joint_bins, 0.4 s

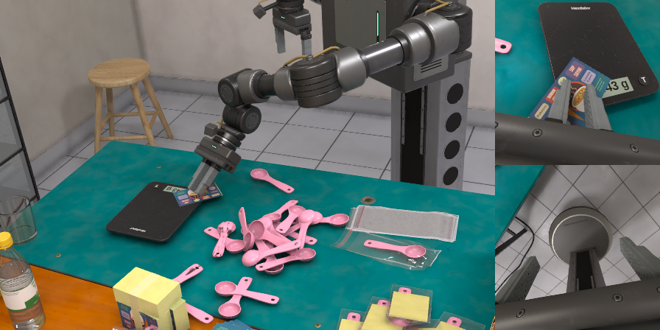R joints 128 8 -86 131 -70 34 -140, 313 -45 242, 0 0 -100, 0 -100 0, 110. L joints 88 3 -106 81 -72 -50 -3, 686 68 34, 76 14 -63, 18 -98 0, 19. Torso joints 596. Camera 1261 1470 962, -39 -77 -50, -86 50 -9

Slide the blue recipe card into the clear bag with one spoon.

128 128 128 128 128 128 128 255 136 138 138 129 132 165 97 83 128
